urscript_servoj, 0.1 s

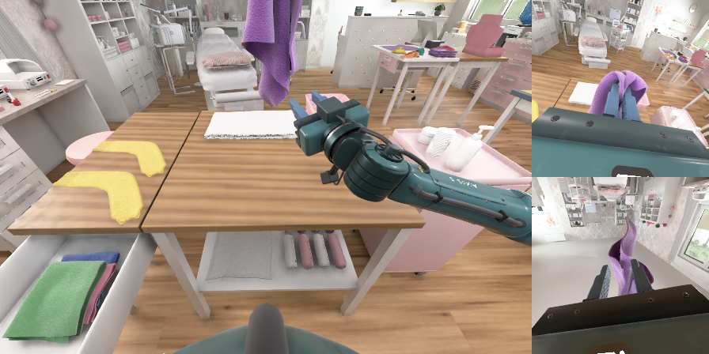R joints 68 44 -69 129 -9 -63 63, 530 -77 1125, 94 32 10, -29 93 -24, 36. L joints 138 8 -98 73 68 -68 -109, 588 -23 1372, 97 -7 -25, -6 -100 2, 7. Torso joints 343. Base. Head 0 40. Camera 114 0 1281, 77 0 -64, 0 -100 0
servoj([1.1781, 0.7600, -1.2029, 2.2580, -0.1539, -1.0916, 1.1076]) # right
rq_move(171) # right
servoj([2.4049, 0.1400, -1.7186, 1.2785, 1.1798, -1.1824, -1.9010]) # left
rq_move(238) # left
set_torso([0.343])
set_base([0.000, 0.000, 0.0000])
set_head([0.0015, 0.6995])

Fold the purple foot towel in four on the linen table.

servoj([1.1307, 0.7096, -1.1574, 2.2371, -0.2582, -1.1170, 1.1994]) # right
servoj([2.4067, 0.1212, -1.7246, 1.2588, 1.1768, -1.2023, -1.8906]) # left
rq_move(241) # left
set_base([0.000, 0.000, -0.0001])
